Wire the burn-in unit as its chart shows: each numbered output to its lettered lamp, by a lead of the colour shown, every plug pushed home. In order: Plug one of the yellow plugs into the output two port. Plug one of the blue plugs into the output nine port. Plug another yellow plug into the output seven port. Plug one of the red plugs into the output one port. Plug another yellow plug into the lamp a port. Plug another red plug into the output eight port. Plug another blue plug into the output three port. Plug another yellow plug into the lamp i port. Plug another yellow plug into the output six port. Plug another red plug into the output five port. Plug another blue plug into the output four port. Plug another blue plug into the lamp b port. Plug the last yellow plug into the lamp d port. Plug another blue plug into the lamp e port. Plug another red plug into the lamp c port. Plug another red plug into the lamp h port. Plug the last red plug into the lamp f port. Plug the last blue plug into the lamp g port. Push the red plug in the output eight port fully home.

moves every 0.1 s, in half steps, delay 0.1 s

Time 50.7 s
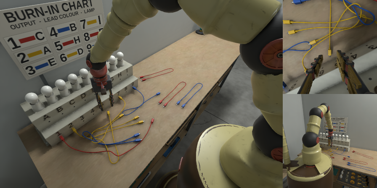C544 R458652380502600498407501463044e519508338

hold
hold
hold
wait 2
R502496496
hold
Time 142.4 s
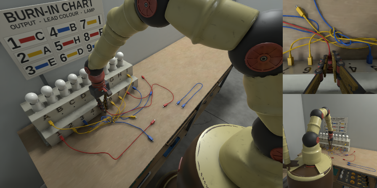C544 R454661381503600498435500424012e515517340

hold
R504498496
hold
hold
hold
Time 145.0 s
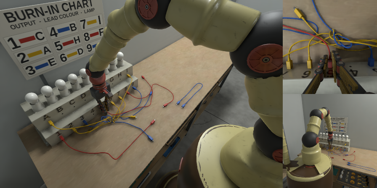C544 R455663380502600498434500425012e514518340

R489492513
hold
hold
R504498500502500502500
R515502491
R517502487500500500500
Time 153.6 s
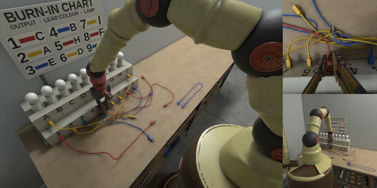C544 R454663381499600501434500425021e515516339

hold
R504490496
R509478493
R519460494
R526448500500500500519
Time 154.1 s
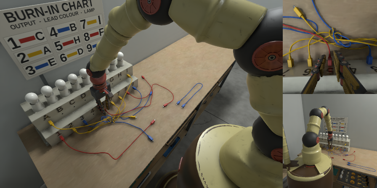C544 R455660380499600501434500425025e516515339

R553452510498492500500
R589468521498478500500
R616486528500466498500
R624494530500458498500
R624498530500452498500
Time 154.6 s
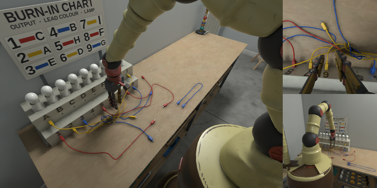C544 R475652385499600500448500414038e528504339

R624500530500448498500
R626502529502446498500
R626502529502444498500
R626500529502442498500
R626500531502440498500
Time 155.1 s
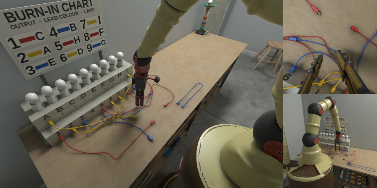C544 R508653392499600500495500400044e545497344

R626500531502442496500
R626502531502442496500
R624500528500444496500
R626500529500448498500
R624500528502452498500
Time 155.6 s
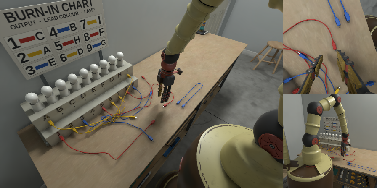C544 R541654400499600499545500411044e562494349

R620500528502456496500
R604500525502466496500
R585500519502476496500
R553498512500486498500
R522498504500494498500
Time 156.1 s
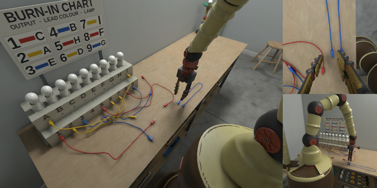C544 R568654407499600500571500429044e577494353

hold
hold
hold
R502496500
hold
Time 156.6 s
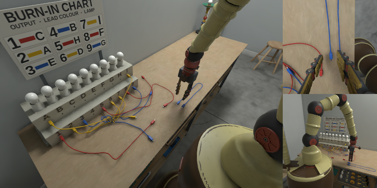C544 R569654407500600500572500430044e578494354

R502496500
hold
hold
R500498498500500500478
R499512492500498500500
R497530488502496500500
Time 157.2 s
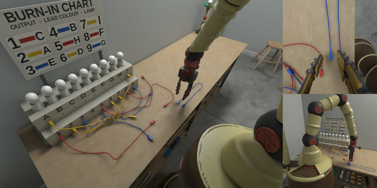C544 R569655407500600500572500430044e578495354

R499546488502494500500
R499550492
R500544494500498500500
R500530496
R500512498
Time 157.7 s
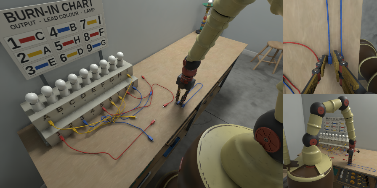C544 R568667405500600500574500433022e577502360

hold
hold
R502498498500500500478
hold
hold
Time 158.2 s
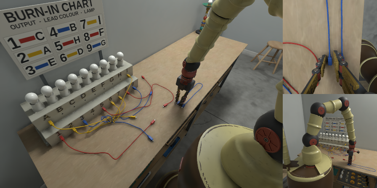C544 R568668405500600500574500433022e576503361

hold
hold
hold
hold
hold
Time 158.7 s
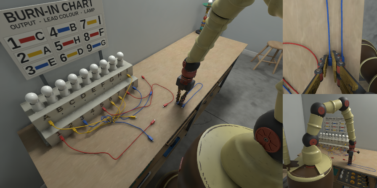C544 R568668405500600500574500433012e576503361

hold
hold
hold
R500496496
hold
R498496496
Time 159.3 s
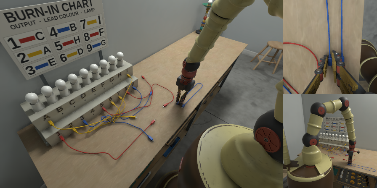C544 R568668405500600500574500433012e576503361

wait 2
R502498498
R502494498
R502470498
R498442496
R491412493500510500500
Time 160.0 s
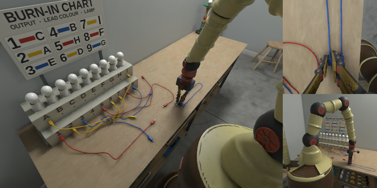C544 R568666405500600500574500433012e576502360

R477398488500520500500
R444406477500528500500
R410430466498534500500
R387462458496538502500
R379484458498540502500
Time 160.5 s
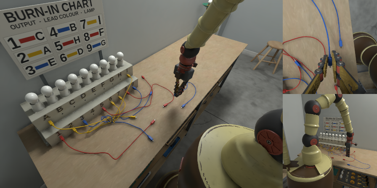C544 R557644401501600501560500420012e573487344

R377498456498544502500
R377498454500546504500
R378498452500546504500
R378496452500548504500
R375498453498550504500
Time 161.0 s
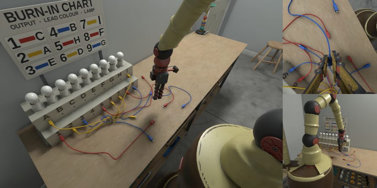C544 R525643390501600501525501403012e558487338

R375498453498550504500
R375498453498548504500
R375498453500548504500
R377498454500548502500
R377498454498546502500
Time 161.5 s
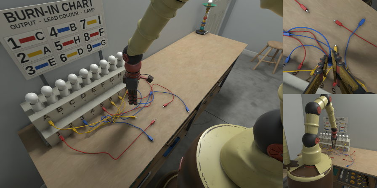C544 R492643379501600501481501402012e541491333

R375496453498544504500
R377500456500540504500
R381516460500538504500
R389538465498534502500
R411564479498526502500
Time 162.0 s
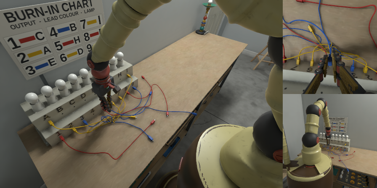C544 R460644368501600501445501416012e524500329

R440582493500518502500
R472574504
R487552507
R498526504
hold
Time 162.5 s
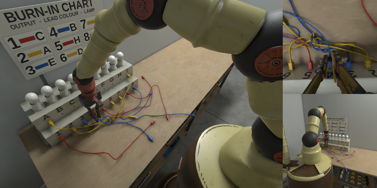C544 R446661366501600500434501425012e511515331

hold
hold
hold
hold
R504498502
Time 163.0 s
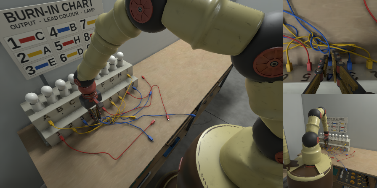C544 R446663366500600500434500425012e510516332

hold
hold
R502498500
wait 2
R502496502
R500496506
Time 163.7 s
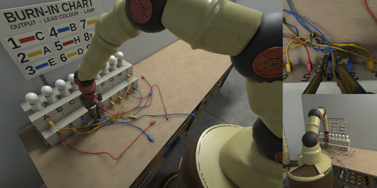C544 R446663366500600500434500425012e510517332

R495496508498500500500
R493496507
R493496509500500502500
R491494509
R487492513504500504500
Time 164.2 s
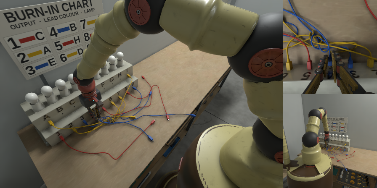C544 R445663367501600499434500425012e510518333

R485492517
R480490518
R476490522505500506500
R502498502500500502500
hold
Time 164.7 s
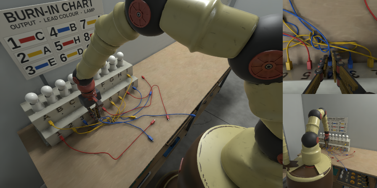C544 R445663367502600499434500424012e509519333

R502498502
hold
R500494502502500500500
hold
R500494502502500502500
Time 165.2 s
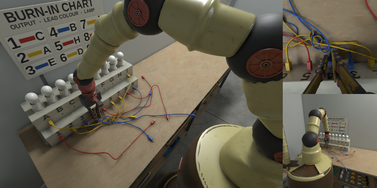C544 R445664368502600498434500425012e509519333

R502494502504500504500
R504494500
R506494497
R508496495
R509498493
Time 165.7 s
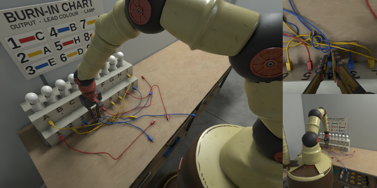C544 R445663367500600500434500425012e510517332

R508498495
hold
hold
hold
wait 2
R504496498
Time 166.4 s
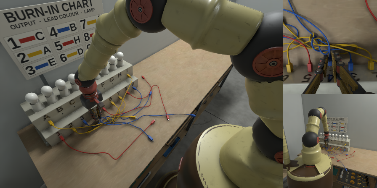C544 R446663366500600500434500425012e510517332

hold
hold
hold
R500496502
R496494504
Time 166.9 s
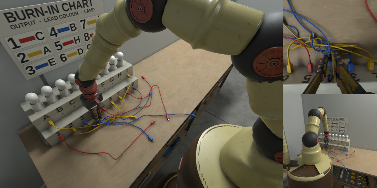C544 R447663366501600500434500425012e511516332

R494494505500498500500
R493494507
R493494507
R491494509502500502500
R491494509
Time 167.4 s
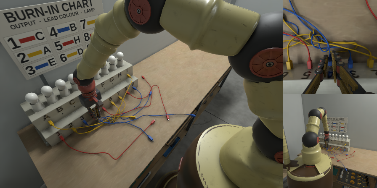C544 R445663368501600500435500424012e510517332

R487492513504500504500
R483492515
R483494515
R483494517502500504500
R485494515
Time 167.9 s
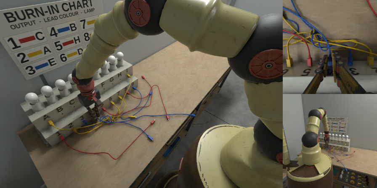C544 R443662369501600501435501424012e509518333

hold
hold
R498496504502500504500
R506496497502500502500
R506496495
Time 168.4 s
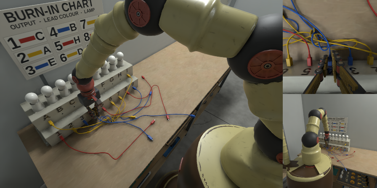C544 R443662369500600500435500424012e509519333

hold
hold
R506496497498500500513
hold
hold
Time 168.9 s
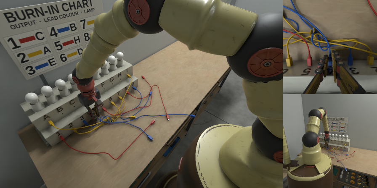C544 R443662369500600500435500424012e510518333

hold
hold
hold
R504490498
R508476497
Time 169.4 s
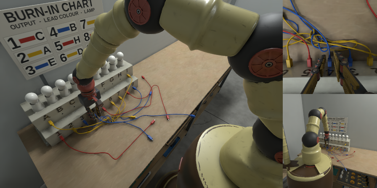C544 R444662368500600500435500424025e510518333

R512458495
R518444498
R544446504500510500519
R579458511500526500500
R611476513498540500500
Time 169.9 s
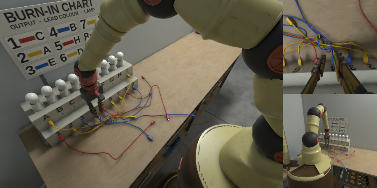C544 R451652368500600501431500427025e515509331

R623490512498550500500
R627500513500558500500
R627504515500564498500
R627504515498566498500
R627504515498570498500
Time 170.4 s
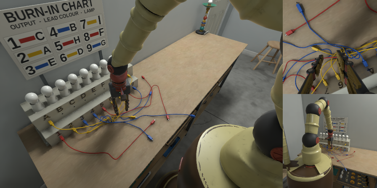C544 R483650372499600500405499470044e532497332

R627504513500572498500
R627502513500574498500
R627502513500576498500
R627502513500578498500
R627504513500576498500
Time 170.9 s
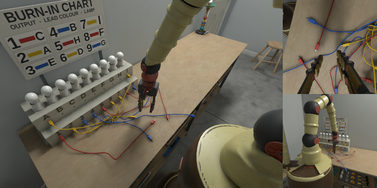C544 R516652375499600500407499536044e549491335

R627504515500574498500
R627504513500574498500
R627502515500572498500
R627502513500566498500
R627502513500562498500
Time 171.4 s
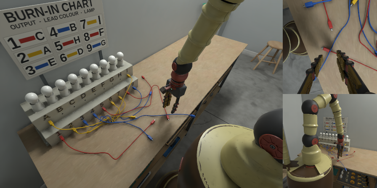C544 R550653379498600500450499587044e566488338

R623502512500558498500
R615502512500550496500
R597502510500538496500
R574500508500526496500
R548500504500516496500
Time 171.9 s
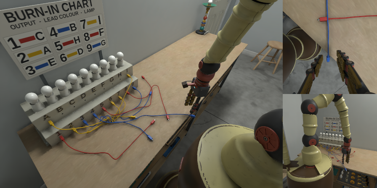C544 R579654382498600500492500600044e583487341

R522498502
hold
hold
hold
hold
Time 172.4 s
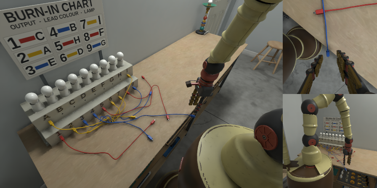C544 R583654382500600500497500600044e586488342

R486504495502498500470
R469512489
R457524484500498500500
R459534489
R473544492
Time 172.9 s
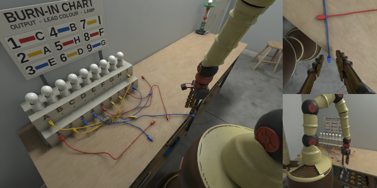C544 R576658380500600500496500600035e582490344

R490546495500498502500
R500538496
R500524500
R500512496
R500502498502500500500
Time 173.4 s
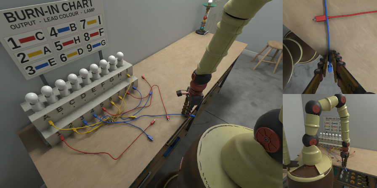C544 R574668380500600500495500600014e579498351

R500502498502500500493
R500502498500500500487
hold
hold
hold
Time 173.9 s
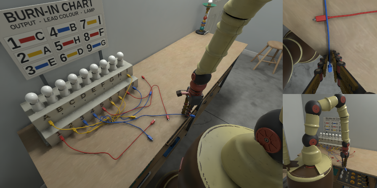C544 R574668380500600500495500600013e578498352

hold
hold
hold
hold
hold
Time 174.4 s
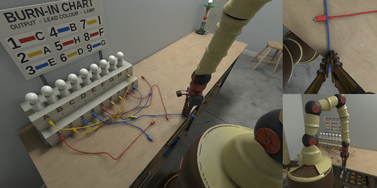C544 R573668379500600500495500600003e578498352

hold
hold
R495480508502494500500
R488464519502486500500
R479466534500476500500
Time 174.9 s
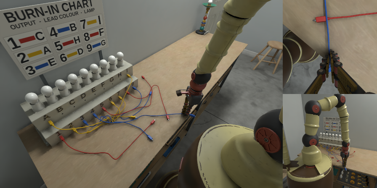C544 R573666381500600501492499600002e578497351

R472480548500472500500
R467494555500470500500
R469502556500470500500
R477518540500474500500
R486528523502482502514
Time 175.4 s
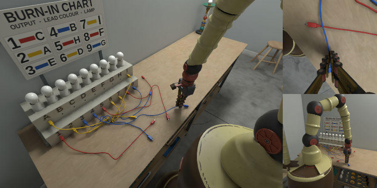C544 R565664394501600500467500594002e575497353

R495520508
R500504500
R502498496502500500500
hold
R500498498
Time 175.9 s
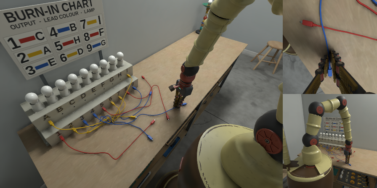C544 R564668396500600501462499592013e573501357

R500498498
hold
hold
R500478496
R502456498500500500528
